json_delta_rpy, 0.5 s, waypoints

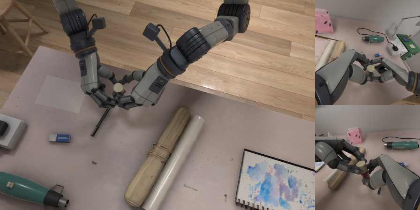R 528 -2 860, 2 72 -69, 100 -4 -1, 19, tips 14 29 125, 24 62 125, 5 63 125, -10 43 56, -22 42 51. L 527 11 911, -10 -74 -66, -98 -4 19, 19, tips 16 -30 124, 24 -64 125, 6 -63 125, -10 -43 56, -22 -42 51. Camera 794 177 1511, -39 -10 -92, -29 96 2

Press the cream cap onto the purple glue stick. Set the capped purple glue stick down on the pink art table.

{"right": {"position": {"x": 0.5, "y": -0.1, "z": 0.4}, "grip": 0.04, "thumb": {"thumb_x": 3.3, "thumb_y": 14.4, "thumb_z": -4.1}, "index": {"index_x": -0.8, "index_y": -5.3, "index_z": -1.5}, "middle": {"middle_x": 0.2, "middle_y": -6.4, "middle_z": -2.2}, "ring": {"ring_x": -0.2, "ring_y": -0.6, "ring_z": 0.5}, "little": {"little_x": 0.3, "little_y": 0.1, "little_z": 0.2}}, "left": {"position": {"x": 3.6, "y": 0.0, "z": -6.0}, "rotation": {"roll": 0.3, "pitch": -6.0, "yaw": 0.3}, "grip": 0.04, "thumb": {"thumb_x": 2.2, "thumb_y": -17.0, "thumb_z": -5.1}, "index": {"index_x": -1.4, "index_y": 9.6, "index_z": -2.7}, "middle": {"middle_x": 0.3, "middle_y": 5.9, "middle_z": -2.5}, "ring": {"ring_x": -0.2, "ring_y": 0.6, "ring_z": -0.2}, "little": {"little_x": 0.5, "little_y": 0.4, "little_z": 0.3}}}
